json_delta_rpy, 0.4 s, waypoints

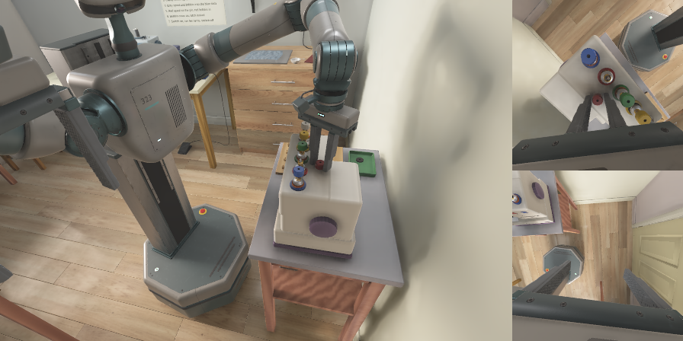R 405 -447 472, 0 0 -100, 0 -100 0, 128. L 614 13 263, -1 0 -100, -94 35 1, 31. Base. Camera 710 -507 693, -37 66 -66, 90 43 -7

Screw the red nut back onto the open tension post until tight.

{"right": {"position": {"x": -0.4, "y": -0.2, "z": 0.1}}, "left": {"position": {"x": -0.1, "y": -0.5, "z": -1.7}, "rotation": {"roll": -0.4, "pitch": -0.3, "yaw": 0.0}, "grip": 0.15}, "base": {"forward": 0.0, "left": -0.1, "turn_left": 0.0}}
